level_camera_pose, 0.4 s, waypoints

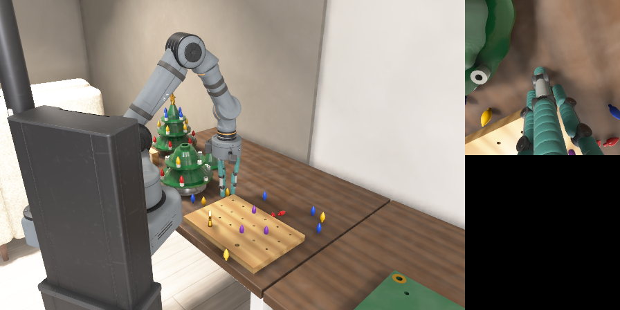R -12 640 1122, 0 100 0, 56 0 83, 29. Base. Camera 664, 1 41 91, 100 -1 0
R497660530500600500556500583029 B500500500

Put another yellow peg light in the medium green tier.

R497660530500600500557500582013
